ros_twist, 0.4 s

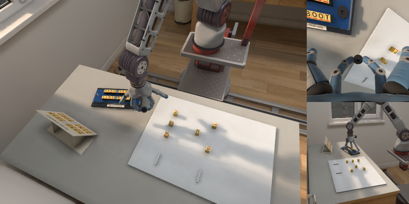R 803 -161 94, -1 0 -100, -47 88 1, 126, tips 19 -99 131, 18 103 128, -18 19 150, -18 -19 150. Camera 1184 109 758, -50 -29 -82, -39 92 -8

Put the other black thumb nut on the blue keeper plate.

twist: {linear: {x: -0.020, y: -0.221, z: 0.000}, angular: {x: 0.00, y: 0.00, z: 0.06}}
gripper: {position: 0.126}
thumb: {thumb_x: 0.000, thumb_y: 0.000, thumb_z: 0.000}
index: {index_x: 0.000, index_y: 0.000, index_z: 0.000}
middle: {middle_x: 0.000, middle_y: 0.000, middle_z: 0.000}
ring: {ring_x: 0.000, ring_y: 0.000, ring_z: 0.000}
